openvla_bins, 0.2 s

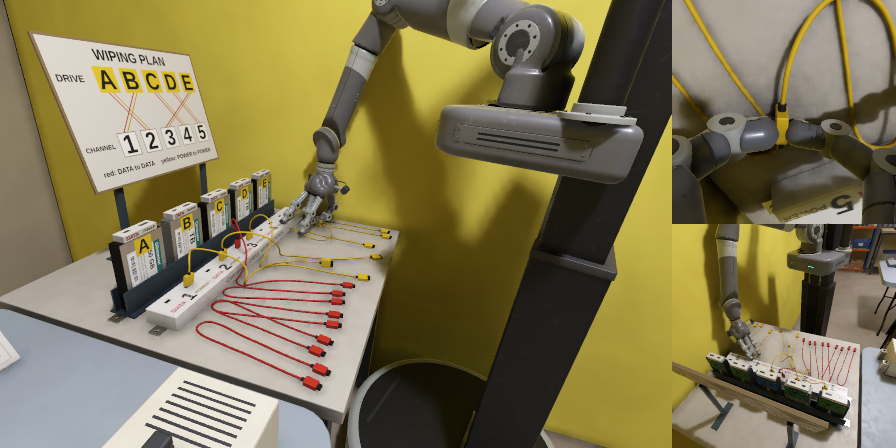R -61 -6 1123, -15 93 33, -66 15 -73, 4, tips 0 -16 157, 30 102 173, 0 11 159, -30 128 153. Base. Camera 454, 8 -92 -39

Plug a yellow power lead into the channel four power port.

129 129 120 128 125 128 0 128 128 128 128 127 128 128 128 128 128 127 129 128 128 128
